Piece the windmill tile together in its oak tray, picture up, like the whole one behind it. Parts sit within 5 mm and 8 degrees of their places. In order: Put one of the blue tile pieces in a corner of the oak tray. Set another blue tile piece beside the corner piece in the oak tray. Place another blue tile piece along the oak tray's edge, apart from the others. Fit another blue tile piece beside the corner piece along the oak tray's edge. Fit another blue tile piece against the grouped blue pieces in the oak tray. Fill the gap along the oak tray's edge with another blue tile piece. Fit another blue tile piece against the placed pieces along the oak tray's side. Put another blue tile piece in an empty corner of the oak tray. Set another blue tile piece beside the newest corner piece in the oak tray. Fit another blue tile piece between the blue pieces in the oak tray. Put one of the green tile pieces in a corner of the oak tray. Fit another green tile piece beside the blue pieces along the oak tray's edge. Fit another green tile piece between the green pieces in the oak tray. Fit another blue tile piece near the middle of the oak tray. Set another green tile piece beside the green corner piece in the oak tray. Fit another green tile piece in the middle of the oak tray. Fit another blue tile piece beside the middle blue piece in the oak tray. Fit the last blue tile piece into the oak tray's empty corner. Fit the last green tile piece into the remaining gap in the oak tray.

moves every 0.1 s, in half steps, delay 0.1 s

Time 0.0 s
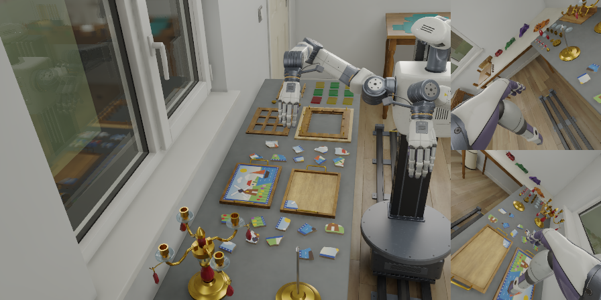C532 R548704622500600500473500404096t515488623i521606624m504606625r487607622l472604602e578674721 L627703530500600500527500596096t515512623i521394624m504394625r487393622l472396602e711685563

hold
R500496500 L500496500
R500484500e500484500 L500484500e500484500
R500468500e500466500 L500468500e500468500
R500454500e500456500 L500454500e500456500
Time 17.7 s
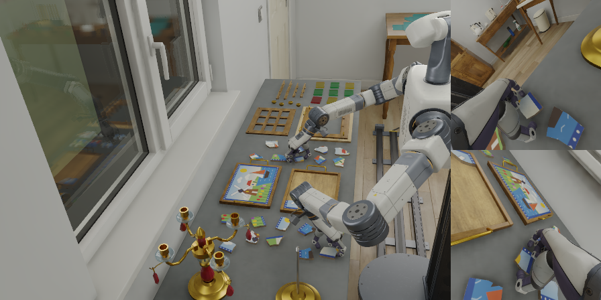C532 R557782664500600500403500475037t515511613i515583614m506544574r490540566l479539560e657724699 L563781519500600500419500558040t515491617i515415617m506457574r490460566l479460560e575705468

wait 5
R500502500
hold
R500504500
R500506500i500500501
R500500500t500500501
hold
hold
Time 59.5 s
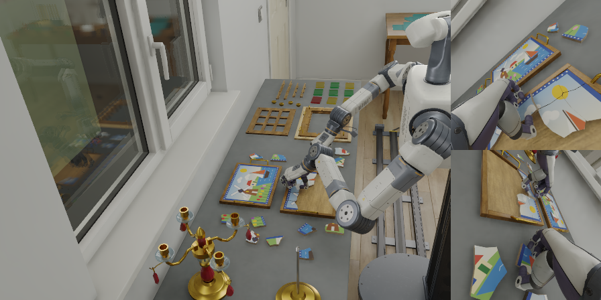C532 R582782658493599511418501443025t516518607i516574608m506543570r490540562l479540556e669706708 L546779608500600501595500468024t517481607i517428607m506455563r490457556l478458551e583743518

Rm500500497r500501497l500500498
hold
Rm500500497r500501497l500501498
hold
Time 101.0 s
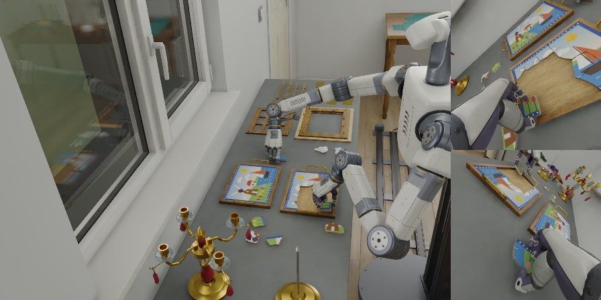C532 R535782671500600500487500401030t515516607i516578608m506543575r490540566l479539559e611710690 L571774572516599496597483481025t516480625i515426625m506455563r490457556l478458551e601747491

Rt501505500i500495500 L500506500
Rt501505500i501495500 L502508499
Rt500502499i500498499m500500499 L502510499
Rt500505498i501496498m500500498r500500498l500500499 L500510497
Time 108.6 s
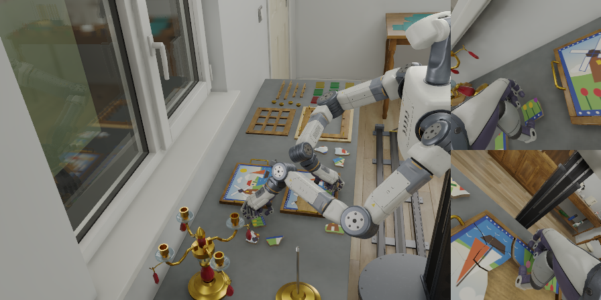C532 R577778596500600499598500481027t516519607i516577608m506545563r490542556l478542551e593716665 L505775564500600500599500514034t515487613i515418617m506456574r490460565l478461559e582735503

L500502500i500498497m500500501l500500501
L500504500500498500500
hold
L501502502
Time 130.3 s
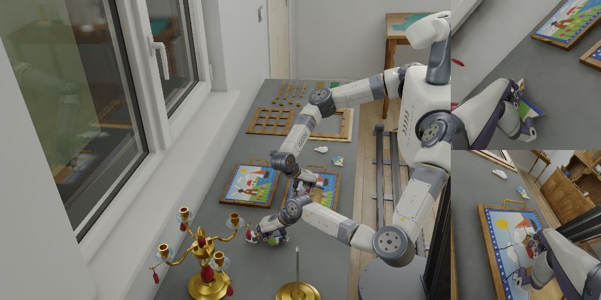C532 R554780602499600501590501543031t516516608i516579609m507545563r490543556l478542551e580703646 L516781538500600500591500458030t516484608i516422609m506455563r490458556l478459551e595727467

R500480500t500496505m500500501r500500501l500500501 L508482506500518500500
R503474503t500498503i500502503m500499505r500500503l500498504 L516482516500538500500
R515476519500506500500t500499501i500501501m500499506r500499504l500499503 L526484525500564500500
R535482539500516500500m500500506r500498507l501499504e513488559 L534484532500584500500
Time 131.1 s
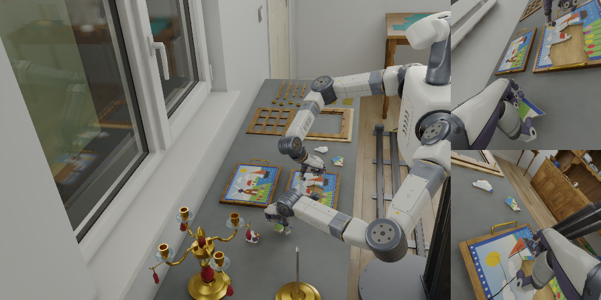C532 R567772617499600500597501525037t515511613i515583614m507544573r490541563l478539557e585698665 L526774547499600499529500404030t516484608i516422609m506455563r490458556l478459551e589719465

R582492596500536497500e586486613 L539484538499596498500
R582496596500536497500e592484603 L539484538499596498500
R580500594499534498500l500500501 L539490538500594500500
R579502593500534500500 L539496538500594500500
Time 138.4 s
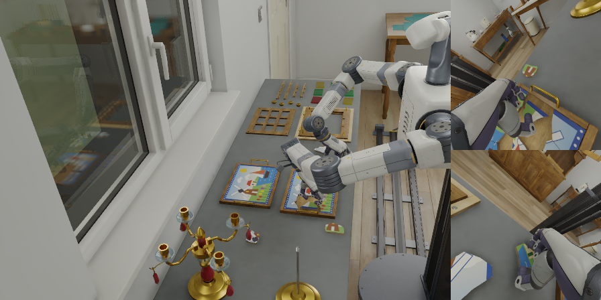C532 R600782656500600500597500475028t517518607i516577608m507545562r490542556l478542551e627696705 L558774578499600499430500571016t517475607i517433608m506456574r490460566l478461560e562704525

L496504514502442499500t500494500i500504500e501508486
L493504516502426499500t500494500e504514476
L491506518502418499500t500503499i501505498m500500499r500500499l501500499e506520466
L491506518501416502500t500502500i500501500m499500500r499500500e505520459
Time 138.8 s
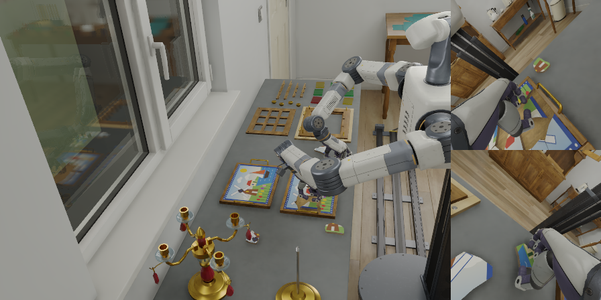C532 R600782656500600500597500475028t517518607i516577608m507545562r490542556l478542551e627696705 L557774580499600499409500541003t517467607i518441608m506456574r490460566l478461560e562705522

L491506518501418502500t500501499i500501499m499500500r499500500e506518454
L492504519503418500500t500494498i500504498m500500499r500500499l500500499e508518450
L493506516503428500500t500496500i500499500m501500500r501500500l500500501e509516451
L495506512502440499500t500497499i500502499m501500499r500500499l500500499
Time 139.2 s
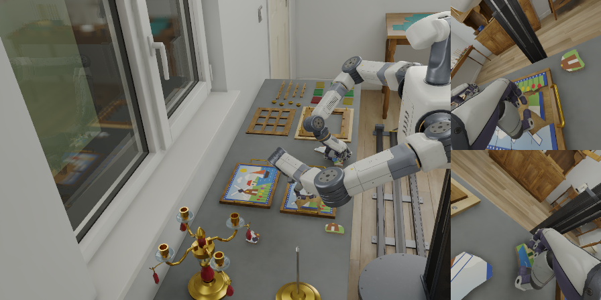C532 R600782656500600500597500475028t517518607i516577608m507545562r490542556l478542551e627696705 L555775584500600499402499482002t517467606i519443607m506457574r490460566l479461559e563709513

L498506510502458499500t500499501i499497501m500500501r500500501l500500501
L498506507501472502500
L498508504501486502500
L498508501
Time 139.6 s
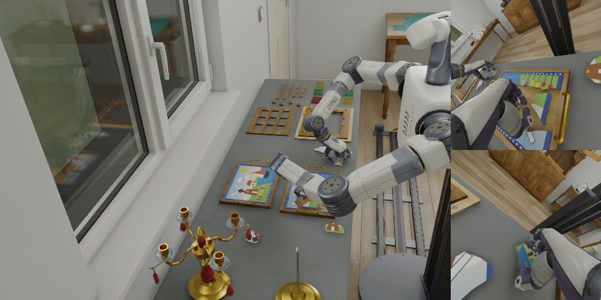C532 R600782656500600500597500475028t517518607i516577608m507545562r490542556l478542551e627696705 L554776586500600500413500450000t517464606i518442607m506457574r490460566l479461560e565711507

L500506500500500500500
hold
Rt499511496r499501500
hold
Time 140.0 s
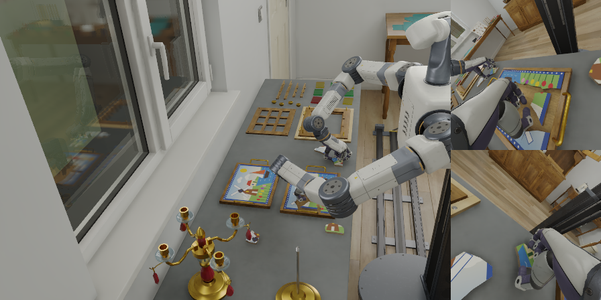C532 R600782656500600500597500475028t517518607i516577608m507545562r490543556l478542551e627696705 L554778586500600500414500448000t517465606i518441607m506457574r490460566l478461560e565712506

hold
L500508500
L500516500
L500518500
L500514500
L500510500
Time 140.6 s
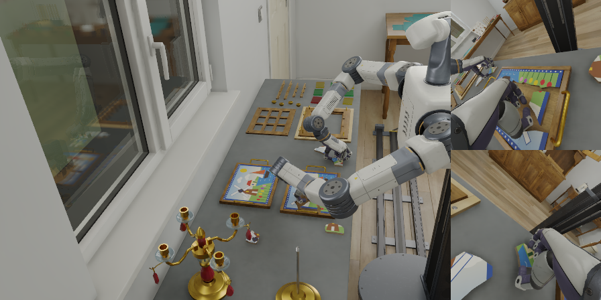C532 R600782656500600500597500475028t517518607i516577608m507545562r489543556l478542551e627696705 L554780586500600500414500448000t517465606i518441607m506457574r490460566l478461560e566713507

L500506500
L500502497
L503502495
L502500493
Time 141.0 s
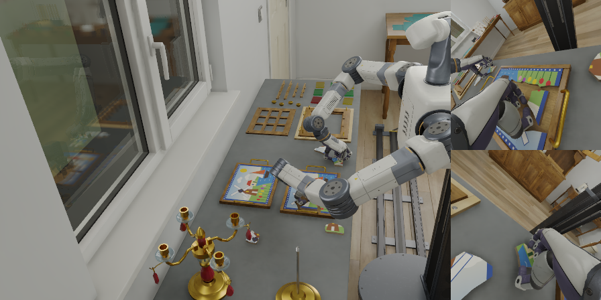C532 R600782656500600500597500475028t517518607i516577608m507545562r489543556l478542551e627696705 L554781586500600500414500449000t517465606i518441607m506457574r490460566l478461560e566714507

L502500493
L504500492
L505500491
L504500489
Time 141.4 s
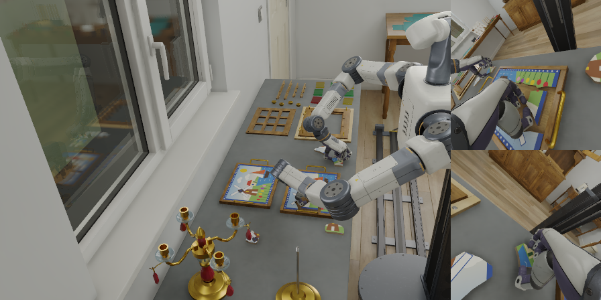C532 R600782656500600500597500475028t517518607i516577608m507545562r489543556l478542551e627696705 L555781585500600500414500448000t517464606i518441607m506457574r490460566l478461560e566714505

L504500489
L504500489
L504500489
L504500489
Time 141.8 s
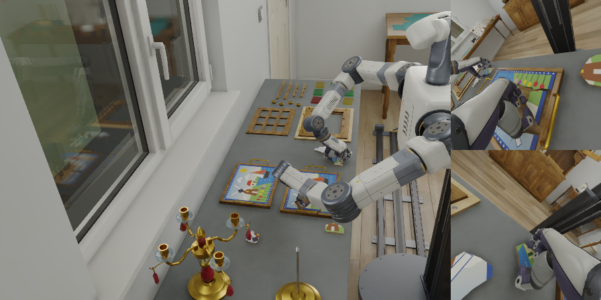C532 R600782656500600500597500475028t517518607i516577608m507545562r489543556l478542551e627696705 L556781582500600500414500449000t517464606i518441607m506457574r490460566l478461560e567714503

L504500489
L504500492
L502500496
L500500497
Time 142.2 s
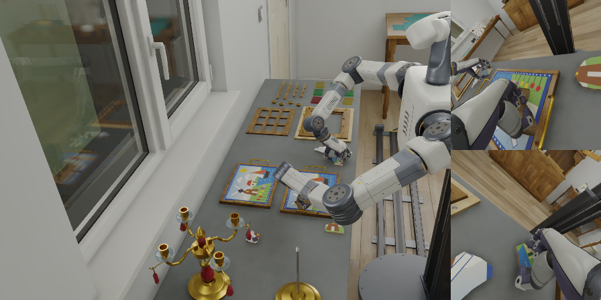C532 R600782656500600500597500475028t517518607i516577608m507545562r489543556l478542551e627696705 L557781580500600500414500448000t517464606i518441607m506457574r490460566l478461560e567714500

L500500497
L502498499
L500492500t501501500e496490498
L498478504e493484498
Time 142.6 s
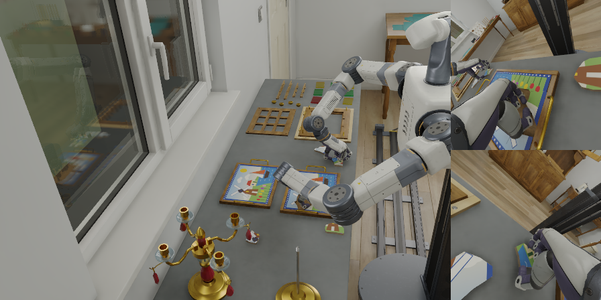C532 R600782656500600500597500475028t517518607i516577608m507545562r489543556l478542551e627696705 L557781580500600500414500448001t517465606i518441608m506457574r490460566l478461560e567714500

Rt498511496 L498464504e494480492
L502456493
L506458482
L507470476
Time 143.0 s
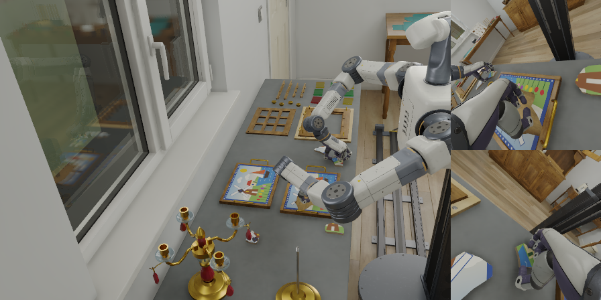C532 R600782656500600500597500475028t516518607i516577608m507545562r489543556l478542551e627696705 L557774579500600500414499448001t518465606i518441608m506457574r490460566l478461560e566710498

L508482478
L504490486
hold
L500498500
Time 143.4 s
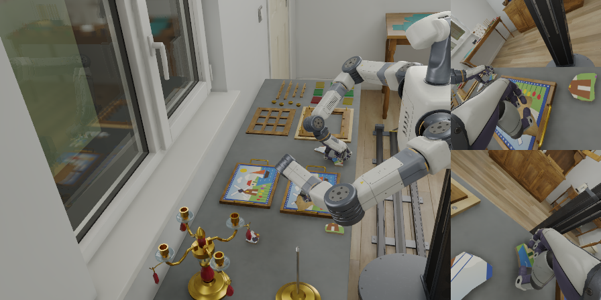C532 R600782656500600500597500475028t516518607i516577608m507545562r489543556l478542551e627696705 L558770575500600500414500448001t518465606i518441608m506457574r490460566l478461560e567708493

hold
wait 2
R500496500 L482500491502482499500t499512500i499488500
R500490500 L462500479502460499500t497516501i498483500
R499478498 L438502463500436500500t498514501i498484500e520492439
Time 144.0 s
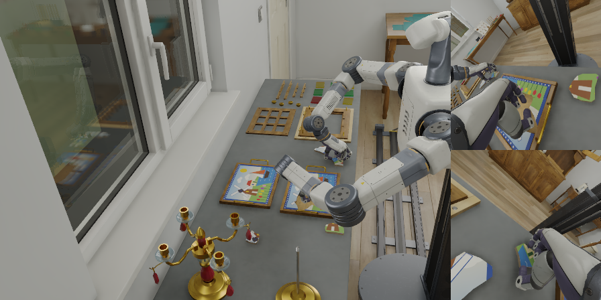C532 R600782656500600500597500475027t516519607i516577608m507545562r489543556l478542551e627696705 L556770574500600500419500441010t517471607i518435608m506457574r490460566l478461560e567708492

R499466496500504500500 L423502454500422500500t499509501e525490433
R493454485500518500500 L414502449501412502500t500504500e528490433
R484448471500538500500 L415504451501412502500e528492440
R472464453500562500500 L414506452500410500500e525488448
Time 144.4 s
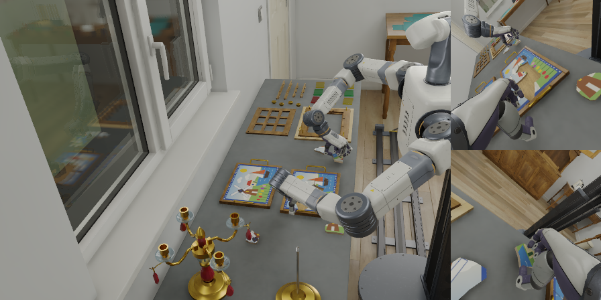C532 R599774654500600500594500467027t515519607i516578608m507545562r489543556l478542551e629693706 L540770565500600500464500407028t516483607i516423608m506457574r490460566l478461560e572707479

R463486440500580500500e500498500 L412506450500410500500
R461500431499588498500e503504500 L412508450501412502500
R461500431500590500500e510504502 L414510452500412503500
R462500432498590501500e513504503 L415512453498412501500
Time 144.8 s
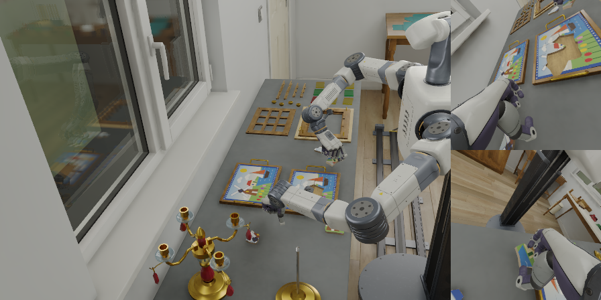C532 R591771642501600501561500421027t515519607i516578608m507545562r489543556l478542551e630692707 L522772554500600500527500404028t516483607i516423608m506457574r490460566l478461560e576704470

R460500432498590501500e511502504 L415512453498412501500
R461502434498586501500e503504500 L427516459501424502500
R464502434501584502500e496504498 L439518467500438503500
R468502439500578503500e492506496 L457518479498456501500
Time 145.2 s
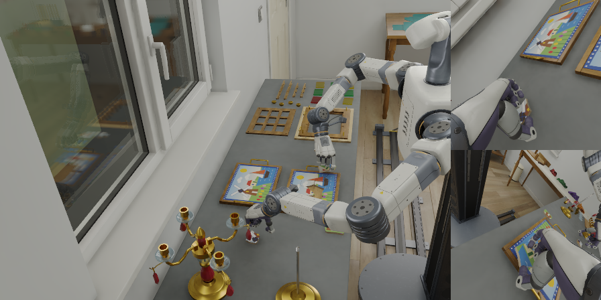C532 R583771628501600501503501400027t515519607i516578608m507545562r489543556l478542551e631693707 L505775545500600501576500435028t516483607i516423608m506457574r490460566l478461560e576703469

R471500443498570501500e492522494 L473516486498472501500
R474502446498566501500e494546487 L482516491498482501500
R470506445500570503500e498578476 L492516496500490500500
R469512443500572503500e504606463 L497518500
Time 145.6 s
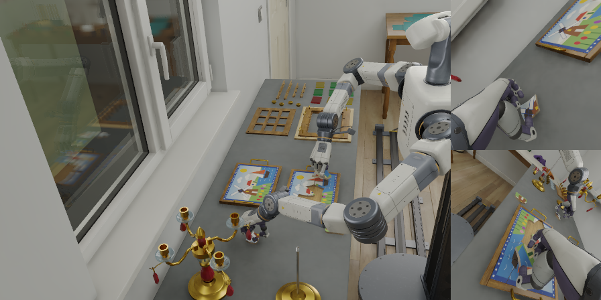C532 R577771616501600501453501412027t515519607i516578608m507545562r489543556l478542551e629698705 L500778542500600500587500451028t516483607i516423608m506457574r490460566l478461560e576706472

R468516446500570503500e501612450 L499514498
R471516452500566503500 L500508500
R475518461500554503500
R481520471501540502500
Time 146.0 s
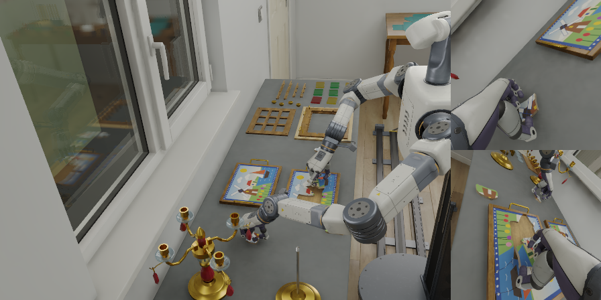C532 R571774605501600499418500443027t515519607i516578608m507545562r489543556l478542551e628718696 L500780542500600500587500451028t516483607i516423608m506457574r490460566l478461560e576707473

R490516482501522502500
R496508493501508502500
hold
R501502502500500500500
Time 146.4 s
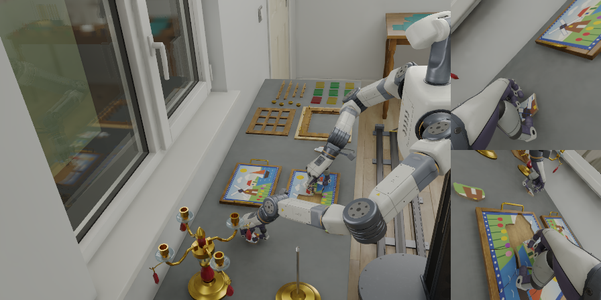C532 R569777602500600500410500456027t515519607i516578608m507545562r489543556l478542551e626726689 L500780542500600500587500451028t516483607i516423608m506457574r490460566l478461560e576707473

hold
hold
hold
R500502500500504500500 L500502500
R500502500499508498500 L500506500
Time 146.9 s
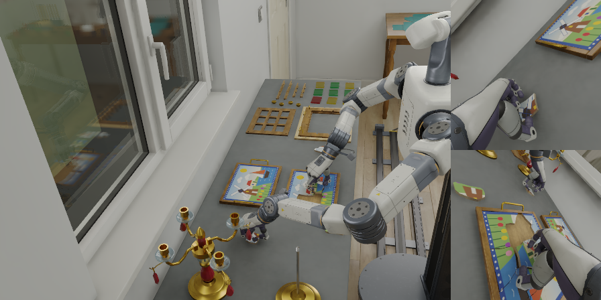C532 R569777602500600500410500456027t515519607i516578608m507545562r489543556l478542551e626726689 L500780542500600500587500451028t516483607i516423608m506457574r490460566l478461560e576707473

R502502499499508498500 L500508500
L500510500
L500508500
L500506500
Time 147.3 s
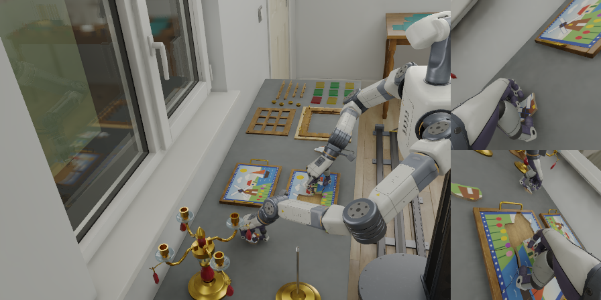C532 R569777602501600499408500460027t515519607i516578608m507545562r489543556l478542551e627727688 L500782542500600500587500451028t516483607i516423608m506457574r490460566l478461560e576708473

hold
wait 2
R500502500 Lt501494499i501505500
R499504498 L502498499
R499506498 Li501505500
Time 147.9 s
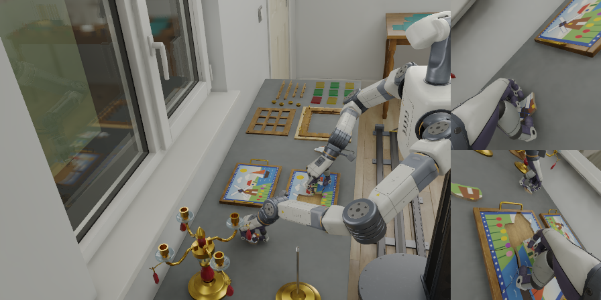C532 R569778602501600499408500460027t515519607i516578608m507545562r489543556l478542551e627727688 L500782542500600500587500451027t516482607i516424608m506457574r490460566l478461560e576708474

R500506500t500510497 L500500500498500501500i500505500
R500506500 Li500505500
R498506501 Lt499501500i500502499l500500499
R500508500 Lt500496499i501505498m500500498r500500498l500500498
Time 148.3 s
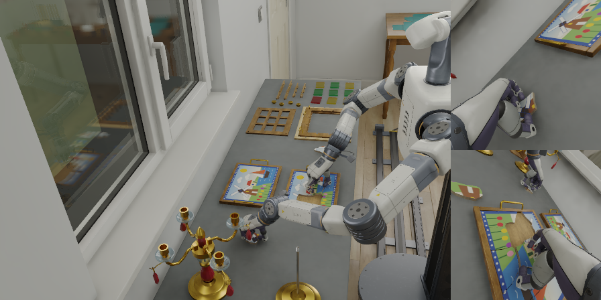C532 R569779602501600499408500460027t515519607i516577608m507545562r489543556l478542551e627728688 L500782542499600500587500451021t517478606i517429608m506457574r490460566l478461560e576708474

Lt501491498i502509496m500500497r500500497l501500497
R502504499 Lt501490497i502510496m500500497r500500497
Lt501488496i502512495m500500497r500500497l501499497
Lm500500497r500500497
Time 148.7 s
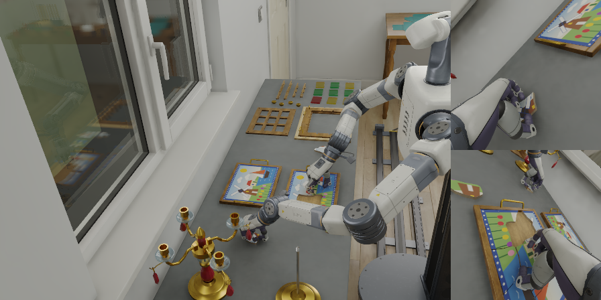C532 R569780602501600499408500460028t515519607i516577608m507545562r489543556l478542551e627728688 L500782542499600500587500451021t517479607i517429608m506457571r490460563l479461557e576708474

L500500500m500500497r500500497l501500498
Lm500500497r500500497l500500498
hold
Lm500500497r500499497l500500498
